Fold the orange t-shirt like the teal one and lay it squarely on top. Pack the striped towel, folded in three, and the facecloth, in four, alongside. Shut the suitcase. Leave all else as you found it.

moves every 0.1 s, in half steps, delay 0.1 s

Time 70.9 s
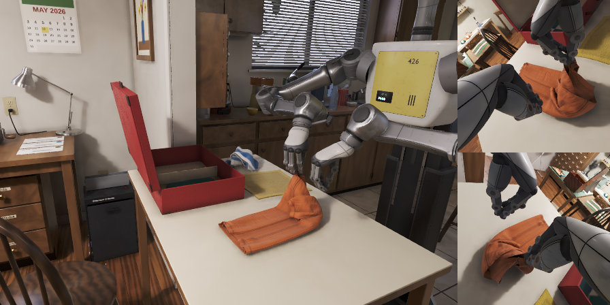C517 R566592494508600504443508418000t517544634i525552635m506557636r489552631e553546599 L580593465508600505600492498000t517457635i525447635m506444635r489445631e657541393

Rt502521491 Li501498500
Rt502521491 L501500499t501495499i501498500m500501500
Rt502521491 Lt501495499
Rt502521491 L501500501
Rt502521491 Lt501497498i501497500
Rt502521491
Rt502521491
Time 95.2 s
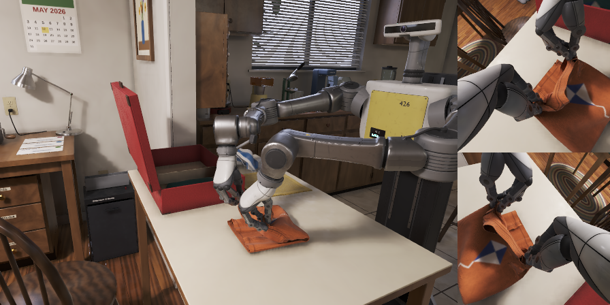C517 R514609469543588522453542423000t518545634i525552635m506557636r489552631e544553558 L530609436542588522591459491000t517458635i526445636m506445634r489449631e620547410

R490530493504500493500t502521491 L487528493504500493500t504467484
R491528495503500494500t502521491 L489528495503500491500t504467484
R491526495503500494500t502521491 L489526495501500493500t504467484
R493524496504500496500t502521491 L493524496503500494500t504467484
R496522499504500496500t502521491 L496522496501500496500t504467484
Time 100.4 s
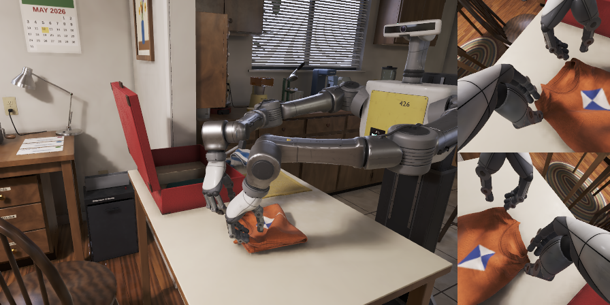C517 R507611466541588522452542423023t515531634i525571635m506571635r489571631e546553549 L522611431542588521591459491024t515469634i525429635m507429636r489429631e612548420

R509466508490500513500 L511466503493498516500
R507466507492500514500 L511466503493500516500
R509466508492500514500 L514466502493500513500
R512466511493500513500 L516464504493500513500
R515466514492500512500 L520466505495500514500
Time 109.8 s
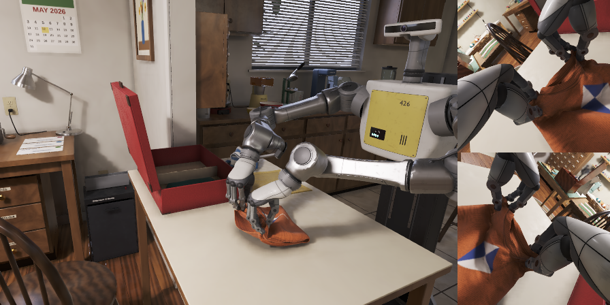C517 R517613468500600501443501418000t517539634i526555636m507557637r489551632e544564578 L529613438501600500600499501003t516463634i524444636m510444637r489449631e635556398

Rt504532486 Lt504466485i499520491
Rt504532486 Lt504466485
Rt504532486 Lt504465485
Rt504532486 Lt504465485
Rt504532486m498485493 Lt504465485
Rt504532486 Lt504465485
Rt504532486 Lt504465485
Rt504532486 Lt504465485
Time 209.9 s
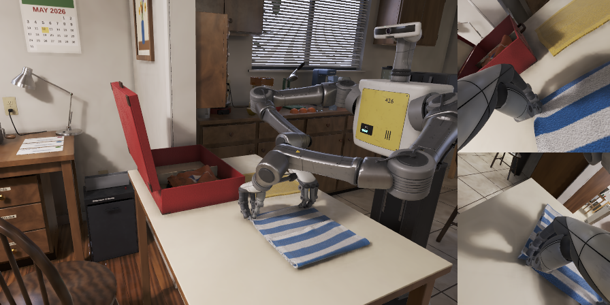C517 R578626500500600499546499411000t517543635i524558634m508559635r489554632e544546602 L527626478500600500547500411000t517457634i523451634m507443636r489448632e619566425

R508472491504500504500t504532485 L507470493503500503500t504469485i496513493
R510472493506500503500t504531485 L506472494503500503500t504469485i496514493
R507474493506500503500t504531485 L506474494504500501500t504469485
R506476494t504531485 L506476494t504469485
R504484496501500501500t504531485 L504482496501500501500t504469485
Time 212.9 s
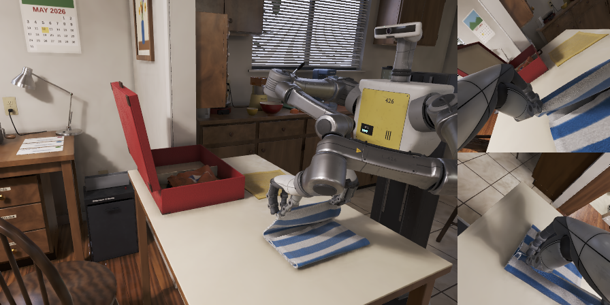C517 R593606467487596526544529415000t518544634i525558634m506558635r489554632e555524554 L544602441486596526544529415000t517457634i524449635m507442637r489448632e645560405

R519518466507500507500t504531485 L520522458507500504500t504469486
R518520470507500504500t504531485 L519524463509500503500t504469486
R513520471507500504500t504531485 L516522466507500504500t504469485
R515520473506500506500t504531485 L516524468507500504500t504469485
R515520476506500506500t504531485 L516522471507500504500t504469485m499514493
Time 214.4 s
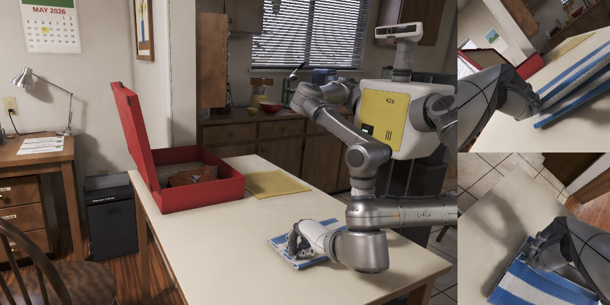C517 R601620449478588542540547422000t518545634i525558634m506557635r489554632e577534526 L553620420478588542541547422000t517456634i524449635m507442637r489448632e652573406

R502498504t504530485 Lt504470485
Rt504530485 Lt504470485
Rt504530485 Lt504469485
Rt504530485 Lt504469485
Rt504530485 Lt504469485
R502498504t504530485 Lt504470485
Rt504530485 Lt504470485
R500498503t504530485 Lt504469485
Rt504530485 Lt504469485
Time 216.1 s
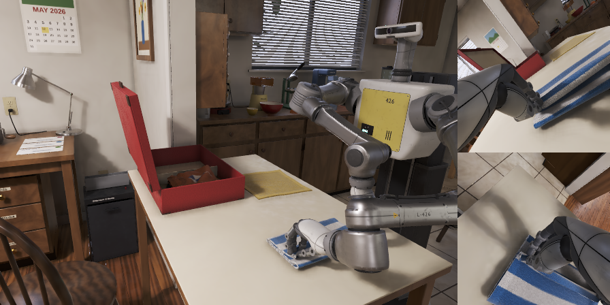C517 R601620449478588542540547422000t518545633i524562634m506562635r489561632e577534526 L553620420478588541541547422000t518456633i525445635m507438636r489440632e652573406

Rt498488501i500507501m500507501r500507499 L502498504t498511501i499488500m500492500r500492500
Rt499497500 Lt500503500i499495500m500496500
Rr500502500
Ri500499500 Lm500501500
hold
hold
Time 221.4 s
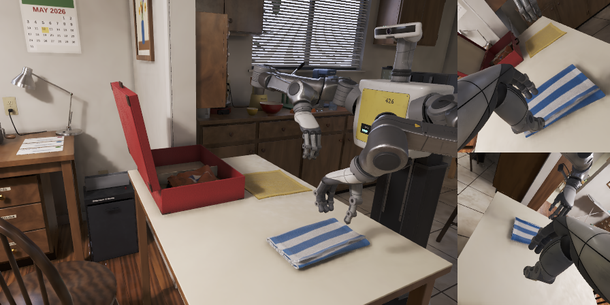C517 R578580508499600500513500401035t514525634i525577636m506577636r489578632e546521616 L578595427500600501546501411050t513482634i525416636m507416635r489416632e673544395

hold
L504510504
L506522506
L504534507501500501500
L504538507
L506544508503500503500
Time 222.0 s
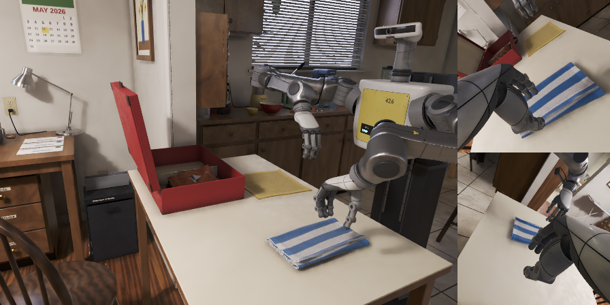C517 R578580508499600500513500401035t514525634i525577636m506577636r489578632e546521616 L578601428499600501546501411050t513482634i525416636m507416635r489416632e674546395

L507546510503500503500
L507548507504500501500
L507548507504500501500
L506544506503500503500
L504542504503500503500
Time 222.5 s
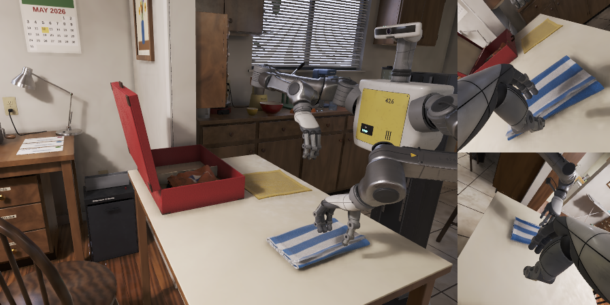C517 R578580508499600500513500401035t514525634i525577636m506577636r489578632e546521616 L580614429498600505546505411050t513482634i525416636m507416635r489416632e676552395

L502536504e493520504
L500532503e492512503
L501528501
L501524501
L501518501
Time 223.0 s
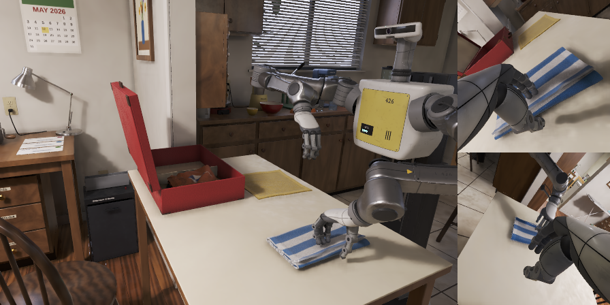C517 R578580508499600500513500401035t514525634i525577636m506577636r489578632e546521616 L580623429497600506546507412050t513482634i525416636m507416635r489416632e675557396

L500516503
L500512503
L501510501500500500500
Lr500499500
hold
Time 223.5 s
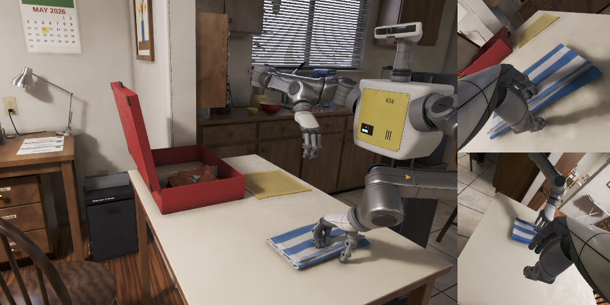C517 R578580508499600500513500401035t514525634i525577636m506577636r489578632e546521616 L580626430496600507546508411049t513482634i525417635m507417635r489416632e675559397

Lm500498501
hold
Lt500499500m500499501r500501500
L502508504t501496500i500504500m500503501r500504500
L500508506t501495500i500505500m500504500r500505500
L499506507t501495500i500505500m500504500r500505500
L500508506t501496500i500505500m500504500r500505500
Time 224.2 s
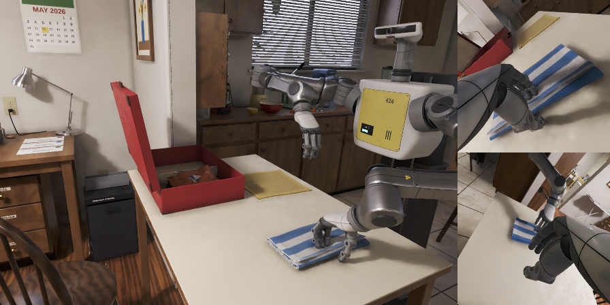C517 R578580508499600500513500401035t514525634i525577636m506577636r489578632e546521616 L579626430496600507546508411044t514479634i525419635m507420635r489419631e675559397

L500508506497500497500t501496500i500504500m500503501r500505500
L500506506t501496500i500504500m500503501r500505500
L500508506496500499500t501496500i500504500m500503501r500505500
L500508506t501496500i500504500m500504500r500506500
L500508506497500497500t501496500i500504500m500504501r500506500
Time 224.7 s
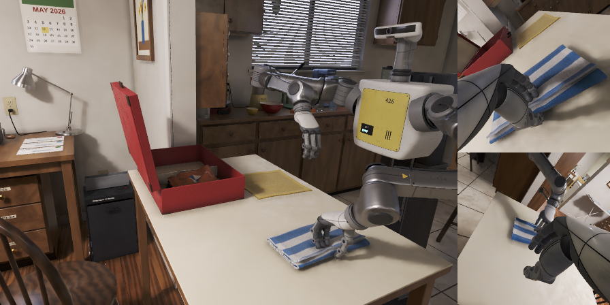C517 R578580508499600500513500401035t514525634i525577636m506577636r489578632e546521616 L579626432496600506546507411031t515473634i525425635m507426635r489426632e674560397

L500508506t501496500r500506500
L500508506497498497500t501496500i500503501m500503501r500506500
L500508506t501496500i500503501m500504501r500506499
L500508506496500499500t501496500i500503501m500504501r500507499
L500510506t501496500i500505500m500504500r500506499
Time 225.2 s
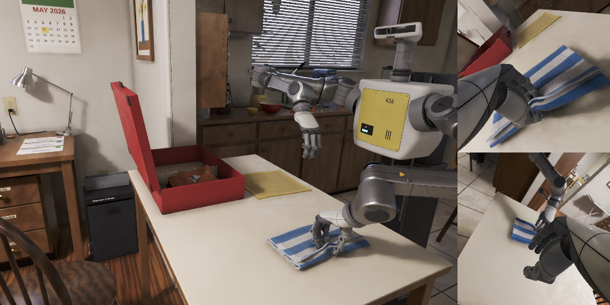C517 R578580508499600500513500401035t514525634i525577636m506577636r489578632e546521616 L578626433497600505546506412020t516468634i525431635m507432635r489434632e673560397

L500510506497500497500t501495500i500505500m500504500r500505500
L500510506t501495500i500505500m500504501r500505500
L500510506497500497500t501495500i500504500m500503501r500505500
L502510504t501493500i500504500m500504501r500506500
L501510501t501494499i500504500m500504500r500506500
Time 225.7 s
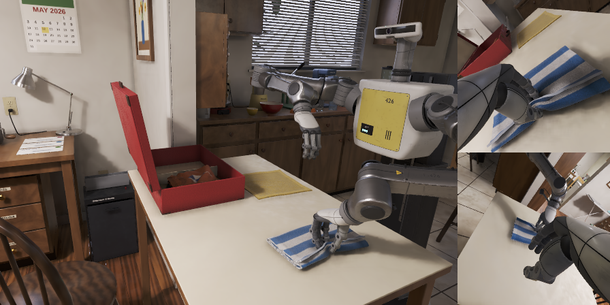C517 R578580508499600500513500401035t514525634i525577636m506577636r489578632e546521616 L577626435497600504546505411010t516465635i525438635m507438635r489442632e672560397

Lt501497498i500501500m500504500r500506499
L503512500t501492498i500501500m499500500r500501499
Lt502481495i499506498m499502499
Lt503472491i498510496m500505498
Lt504468488i498514494m500507497
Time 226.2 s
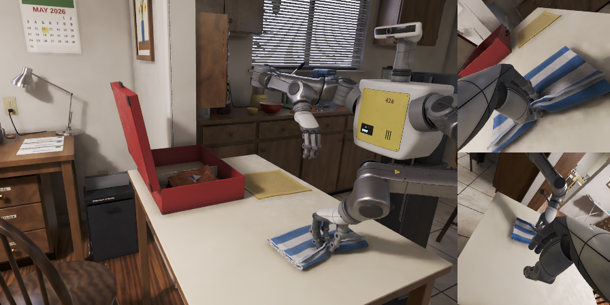C517 R578580508499600500513500401035t514525634i525577636m506577636r489578632e546521616 L577625435498600504546504411007t516464635i525441635m506441635r489445631e671560397

Lt504470488
Lt503471488
Lt503471488
L504508501t503472488
L503500503t503472488
L502492504497500497500t503472488
L502482507t503472488
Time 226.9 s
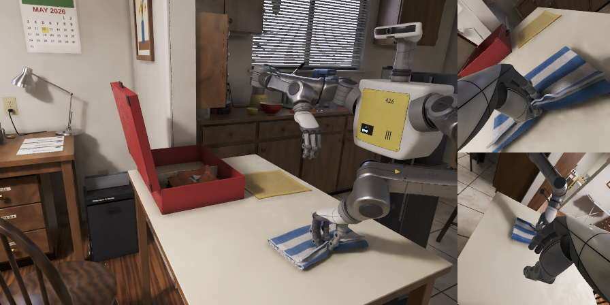C517 R578580508499600500513500401035t514525634i525577636m506577636r489578632e546521616 L577625435498600503546504411003t517460635i526441635m507441635r489445631e671560397

L499472510t503472488
L499468510497500500500t503472488r500501500
L497468509t503472488
L496468510499500499500t503472488
L496470510499500499500t503472488
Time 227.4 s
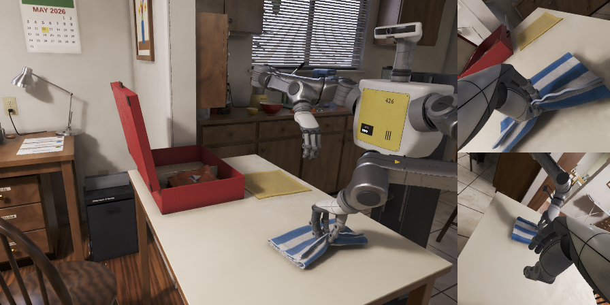C517 R578580508499600500513500401035t514525634i525577636m506577636r489578632e546520616 L576619436499600501546502411003t517460635i526441635m507441635r489445632e671557397

L497472509t503472488
L499478507499500499500t503472488
Lt503472488
L502494504t503472488
Lt503472488
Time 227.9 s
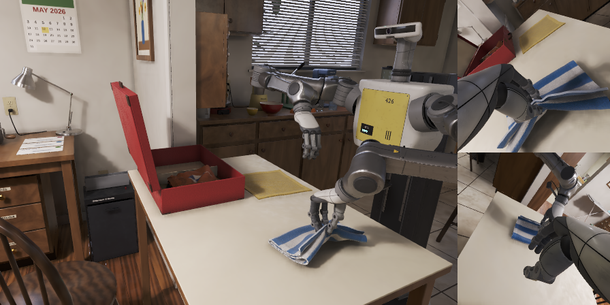C517 R578580508499600500513500401035t514525634i525577636m506577636r489578632e546520616 L575613438500600500546500411003t517460635i526441635m507441635r489445632e669554396

Lt503472488
Lt503472488
Lt503472488
L500500500t503472488
Lt503472488
Lt503472488
Lt503472488
Lt503472488
Lt503472488
Lt503472488
L500496503t503472488
L497484509t503472488
L493470519t503472488
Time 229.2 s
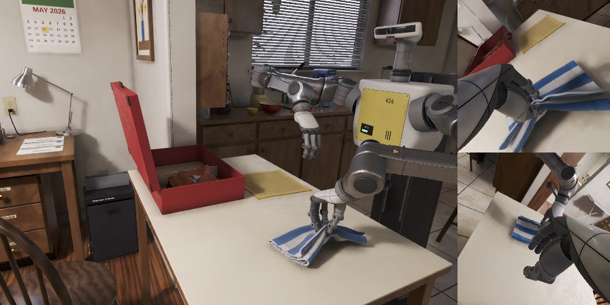C517 R578580508499600500513500401035t514525634i525577636m506577636r489578632e546520616 L575613438500600500546500411003t517460635i526441635m507441635r489445632e669554396

L491458524t503472488
L488456527t503472488
L487452526t503472488
L485450527t503472488e476480502
L484446529t503472488
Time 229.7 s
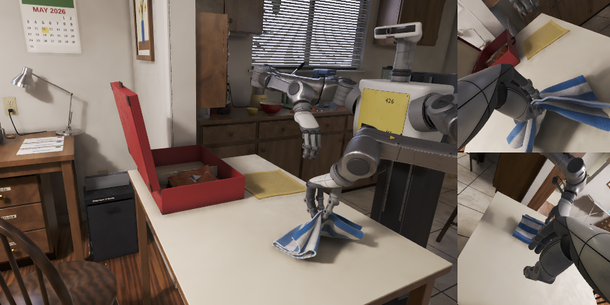C517 R578580508499600500513500401035t514525634i525577636m506577636r489578632e546520616 L572604443500600500546500411003t517460635i526441635m507441635r489445632e666551397

L484444529500496500500t503472488
L479438525500494500500t503472488
L474432522500492500500t503472488
L467430521500490500500t503472488
L461430518499488501500t503472488
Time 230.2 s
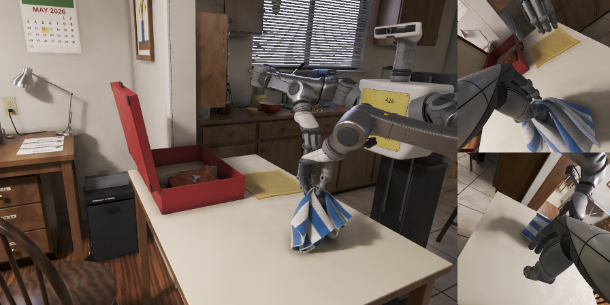C517 R578580508499600500513500401035t514525634i525577636m506577636r489578632e546520616 L567588449500600500550500413003t517460635i526441635m507441635r489446632e659545397

L457434520499490501500t503472488
L455442521500490500500t503472489
L454456525501488501500t503472489
L454468528502488504500t503472489
L454474534502488504500t503472488e454490520
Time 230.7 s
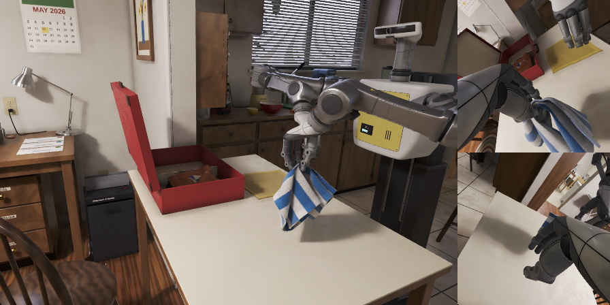C517 R578580508499600500513500401035t514525634i525577636m506577636r489578632e546520616 L555573455500600500558500419003t517459635i527441635m507440635r489446632e647540401

L453476538504488504500t503472488m499508497
L450478541503488506500t503472488r500501500
L449480542503488506500t503472488
L449482545503488506500t503472488
L449484545503488506500t503472488
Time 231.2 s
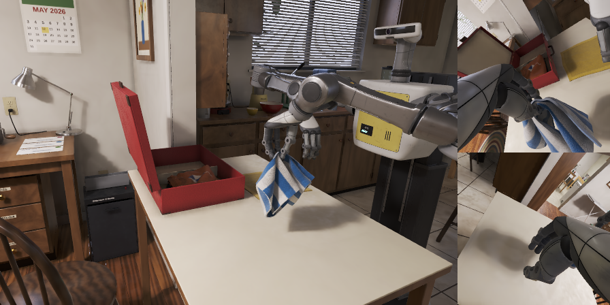C517 R578580508499600500513500401035t514525634i525577636m506577636r489578632e547521616 L541567464497600503566504425003t517459635i527441635m507440635r489446632e635538407

L449486548503490506500t503472488
L449486548504490504500t503472488
L450488549504490504500t503472488
L450490549503490506500t503472488
L452492548502490504500t503472488
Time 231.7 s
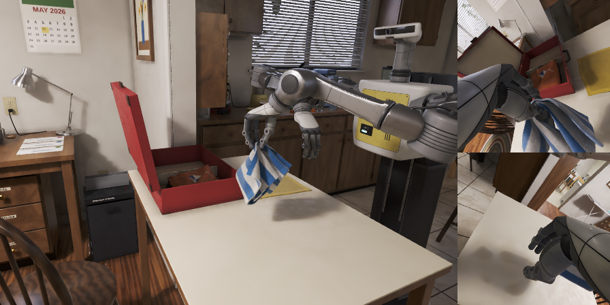C517 R578580508499600500513500401035t514525634i525577636m506577636r489578632e547520616 L527564477493600506573509432003t517459635i527441635m507440635r489446632e622538415

L453492546502490504500t503472488
L457494545502490504500t503472488e460496539
L459496544502492504500t503472488e463496539
L461496541502492504500t503472488
L467498538502494504500t503472488
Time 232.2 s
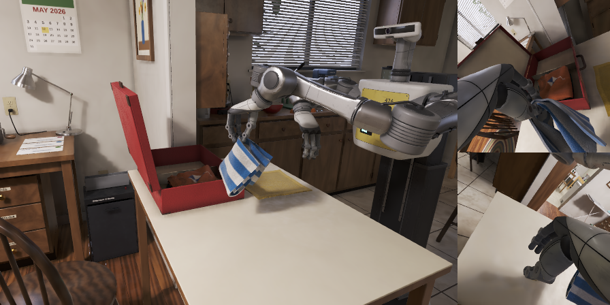C517 R578580508499600500513500401035t514525634i525577636m506577636r489578632e546520616 L514563489490599507578512439003t517459635i527441635m507440635r489446632e611537426

L479498525502496504500t503472488
Lt503472488
Lt503472488
Lt503472488
Lt503472488
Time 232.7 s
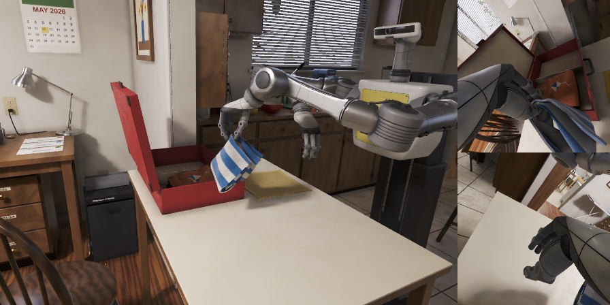C517 R578580508500600500513500401035t514525634i525577636m506577636r489578632e547520616 L509563494488599508580514441003t517459635i527441635m507440636r489446632e607537430

Lt503472488
Lt503472488
Lt503472488
L504498498t503472488
Lt503472488
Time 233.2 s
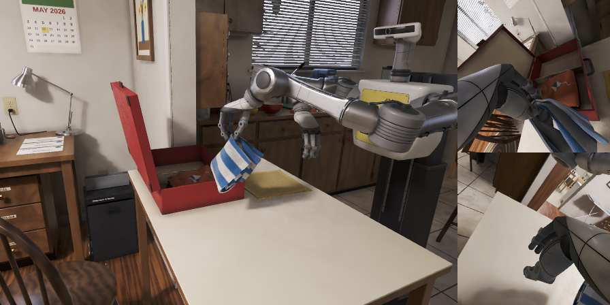C517 R578580508500600500513500401035t514525634i525577636m506577636r489578632e547520616 L509563494488599508580514441003t517459635i527441635m507440636r489446632e607538430

Lt503472488
Lt503472488
Lt503472488
Lt503472488
Lt503472488
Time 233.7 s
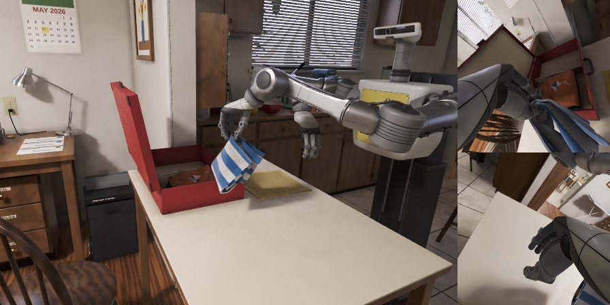C517 R578580508500600500513500401035t514525634i525577636m506577636r489578632e547520616 L509563494488599508580514441003t517459635i527441635m507440636r489446632e608538430

Lt503472488
Lt503472488
Lt503472488
Lt503472488
Lt503472488
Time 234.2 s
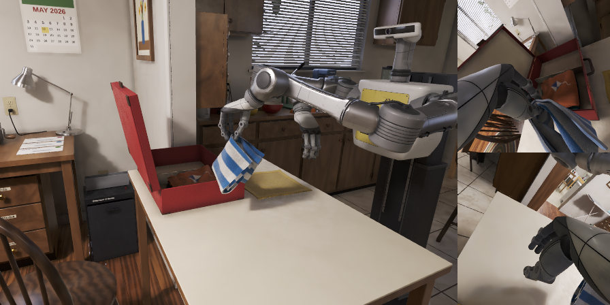C517 R578580508500600500513500401035t514525634i525577636m506577636r489578632e547520616 L509563494488599508580514441003t517459635i527441635m507440636r489446632e608538430

Lt503472488
Lt503472488
Lt503472488
Lt503472488
Lt503472488
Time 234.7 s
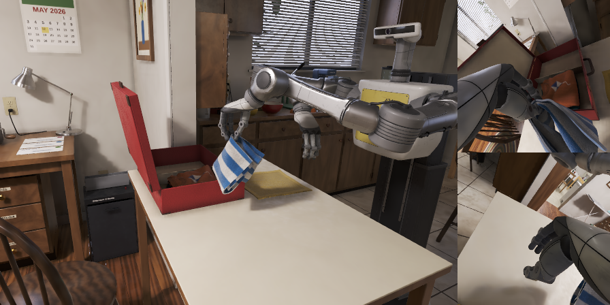C517 R578580508500600500513500401035t514525634i525577636m506577636r489578632e547520616 L509563494488599508580514441003t517459635i527441635m507440636r489446632e608538430

Lt503472488
Lt503472488
Lt503472488
Lt503472488
Lt503472488
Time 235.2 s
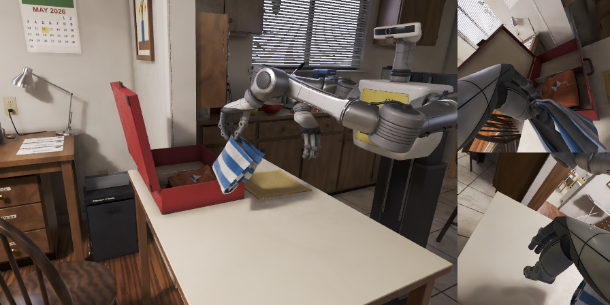C517 R578580508500600500513500401035t514525634i525577636m506577636r489578632e547520616 L509563494488599508580514441003t517459635i527441635m507440636r489446632e608538430

Lt503472488
Lt503472488
Lt503472488
Lt503472488
Lt503472488
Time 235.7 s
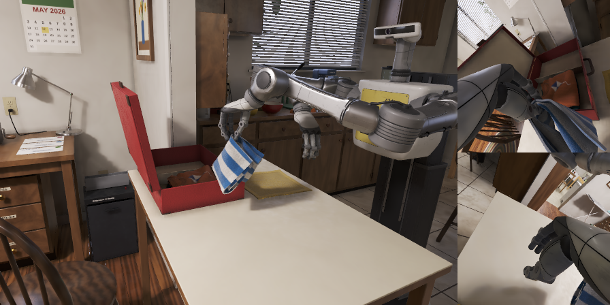C517 R578580508500600500513500401035t514525634i525577636m506577636r489578632e547520616 L509563494488599508580514441003t517459635i527441635m507440636r489446632e608538430

Lt503472488
Lt503472488
Lt503472488
Lt503472488
Lt503472488
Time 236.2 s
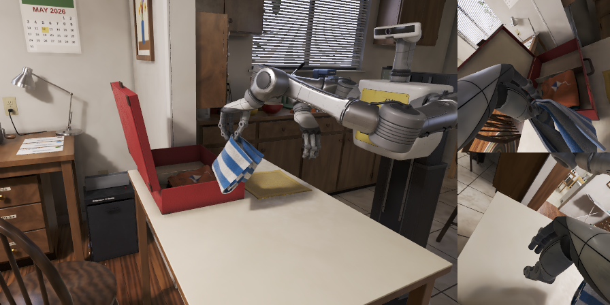C517 R578580508500600500513500401035t514525634i525577636m506577636r489578632e547520616 L509563494488599508580514441003t517459635i527441635m507440636r489446632e608538430

Lt503472488
Lt503472488
Lt503472488
Lt503472488
Lt503472488
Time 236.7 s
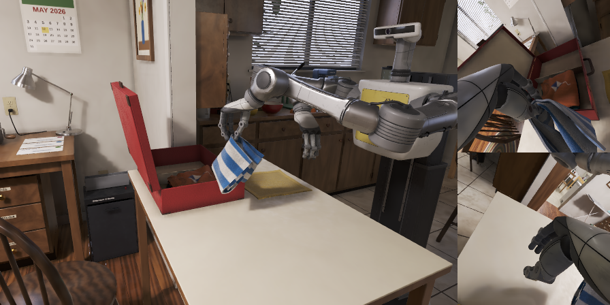C517 R578580508500600500513500401035t514525634i525577636m506577636r489578632e547520616 L509563494488599508580514441003t517459635i527441635m507440636r489446632e608538430

Lt503472488
Lt503472488
Lt503472488
Lt503472488
Lt503472488
